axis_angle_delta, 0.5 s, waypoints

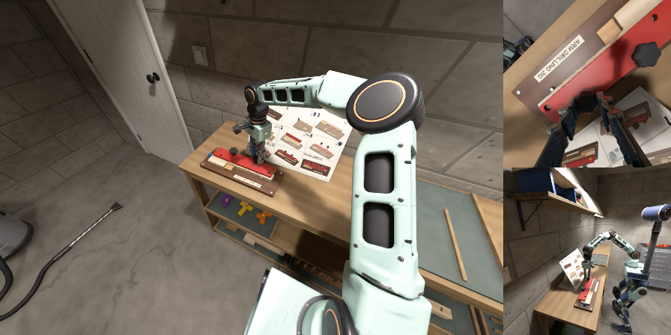R 469 383 87, 0 -1 -100, 43 90 -1, 34. Base. Camera -10 169 609, 59 30 -75, 45 -89 0

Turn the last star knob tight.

position: -0.2 0.2 0.0; rotation: 0.00 -0.01 -1.00 67.5; gripper: 2.6
base: 0.0 0.0 0.0
